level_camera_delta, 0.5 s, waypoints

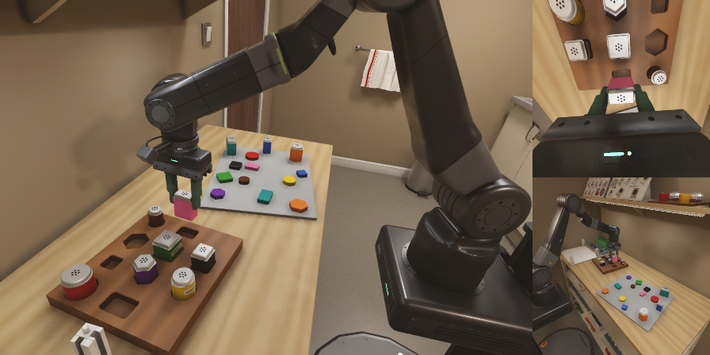R -148 374 530, 0 100 0, -94 0 34, 45. Camera 497, 4 50 87, 100 -8 0

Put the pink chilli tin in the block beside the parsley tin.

R500545500500501500489
